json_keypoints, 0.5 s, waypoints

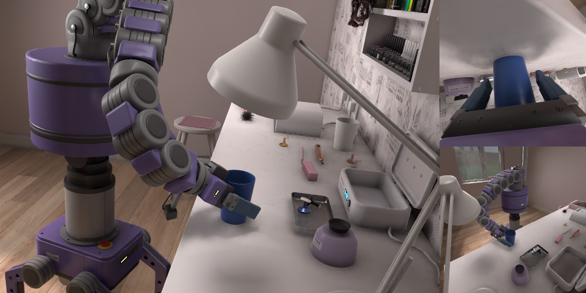R 591 -259 42, 52 68 -52, -79 61 0, 94. Base. Camera 817 -1060 463, -31 89 -34, 93 36 9
{"arm": {"points": [527.6, -340.2, 104.5, 635.5, -294.2, 42.2, 545.5, -224.3, 42.2]}, "base": [0.0, 0.0, 0.000]}

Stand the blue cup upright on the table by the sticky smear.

{"arm": {"points": [500.0, -375.4, 138.7, 607.8, -329.2, 76.4, 517.7, -259.4, 76.4]}}
